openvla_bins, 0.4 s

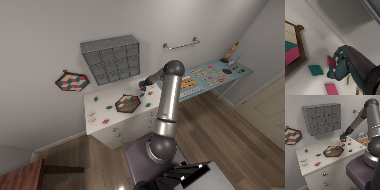R -1 -61 1025, 0 63 78, -61 -62 50, 17, tips 17 24 107, 18 68 108, 6 44 67, -10 41 60, -21 41 54. Base. Camera 796, 0 -63 -78

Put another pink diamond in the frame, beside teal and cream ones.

85 157 97 128 164 172 5 128 128 128 128 128 128 128 128 128 128 128 128 128 128 128 128 128 128
